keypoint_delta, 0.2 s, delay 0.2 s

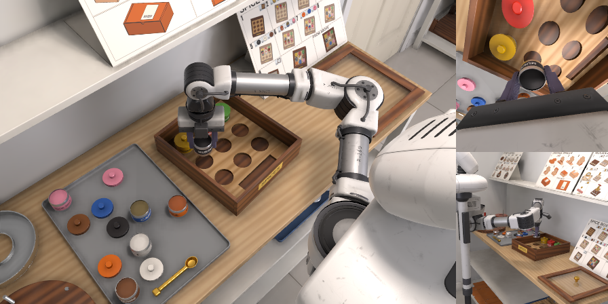R -61 864 638, -1 100 -1, 100 1 4, 48. Base. Camera 967, 1 82 58, 100 -1 0

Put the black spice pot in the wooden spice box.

R500552501511499501491499500 B500500500
